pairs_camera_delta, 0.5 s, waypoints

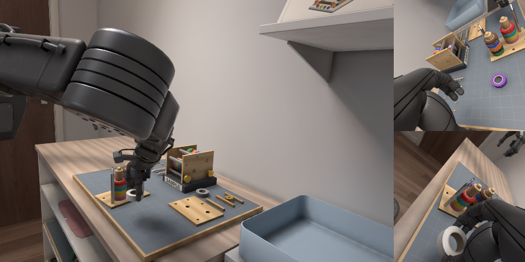R -160 160 675, -6 98 20, -49 -20 85, 38, tips 13 13 105, 21 64 105, 5 63 105, -8 35 49, -18 34 44. L -370 -11 1027, -6 98 20, -96 -11 25, 53, tips 12 -6 104, 20 -72 105, 6 -72 105, -8 -34 56, -18 -33 50. Base. Camera 401, 6 -98 -20

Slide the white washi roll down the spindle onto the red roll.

R: position x=-55 y=-90 z=+77 rotation rx=+0.6 ry=-14.9 rz=-3.1 grip=-15 thumb thumb_x=+1 thumb_y=+13 thumb_z=-2 index index_x=-1 index_y=-5 index_z=-1 middle middle_x=+0 middle_y=-6 middle_z=-2 ring ring_x=+0 ring_y=+1 ring_z=-1 little little_x=+0 little_y=+0 little_z=+0 | L: position x=-1 y=+0 z=+0 rotation rx=-0.2 ry=+0.1 rz=+0.0 grip=-1 thumb thumb_x=+0 thumb_y=+0 thumb_z=+0 index index_x=+0 index_y=+0 index_z=+0 middle middle_x=+0 middle_y=+0 middle_z=+0 ring ring_x=+0 ring_y=+0 ring_z=-1 little little_x=+0 little_y=+0 little_z=+0 | base forward=+0 left=+0 turn_left=+0.0
